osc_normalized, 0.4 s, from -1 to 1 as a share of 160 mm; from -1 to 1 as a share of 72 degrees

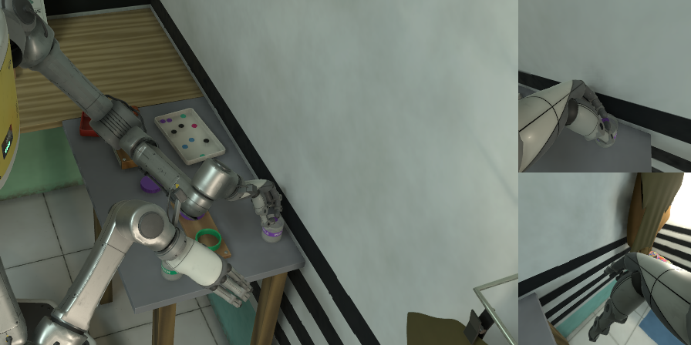R 570 -242 1014, 32 38 -86, 77 -64 0, 104, tips 9 -10 133, 25 112 135, 7 113 135, -11 113 131. L 722 65 862, 49 -28 -83, -50 -86 0, 1, tips 18 -38 123, 19 -63 124, 7 -48 70, -11 -45 61. Camera 455 -1177 2162, 12 73 -67, 99 -6 12

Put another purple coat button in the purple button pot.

[0.000, 0.001, 0.000, 0.000, 0.000, 0.000, -1.00, 0.000, 0.000, 0.000, 0.000, 0.000, 0.000, 0.000, 0.000, 0.000, 0.000, 0.000, 0.000, 0.002, 0.009, 0.000, 0.000, 0.000, 0.000, 1.00, 0.000, 0.000, 0.000, 0.000, 0.000, 0.000, 0.000, 0.000, 0.000, 0.000, 0.000, 0.000]
